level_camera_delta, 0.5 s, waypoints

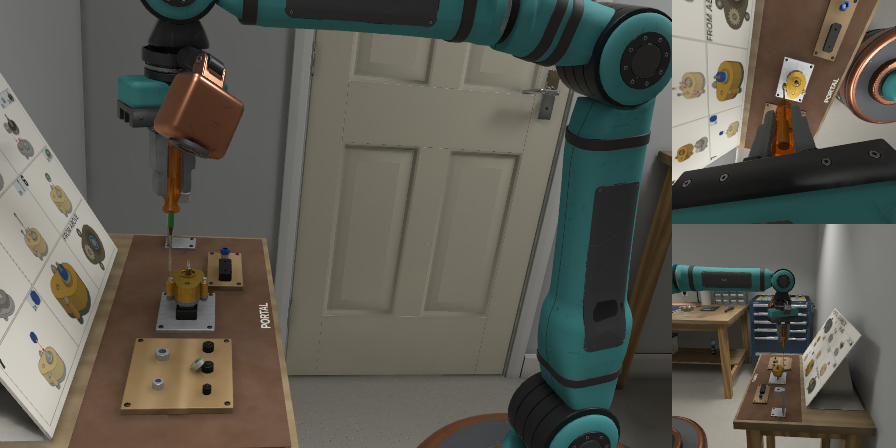R -165 253 726, -1 100 0, 80 1 60, 19. Camera 433, 4 36 93, 99 -11 0

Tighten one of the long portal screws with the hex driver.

R500501499500391499481
